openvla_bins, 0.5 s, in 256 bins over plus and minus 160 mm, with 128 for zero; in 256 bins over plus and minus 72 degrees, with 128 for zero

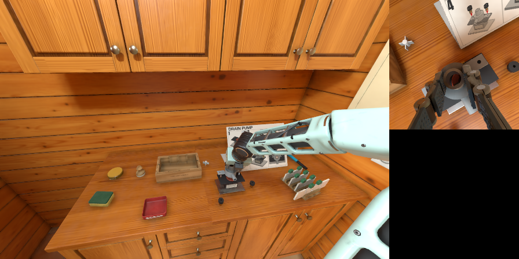R 195 192 684, 7 50 86, 99 6 -11, 29. Base. Camera 662, 0 -88 -48

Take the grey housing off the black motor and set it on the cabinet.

37 144 117 128 128 128 0 128 128 128
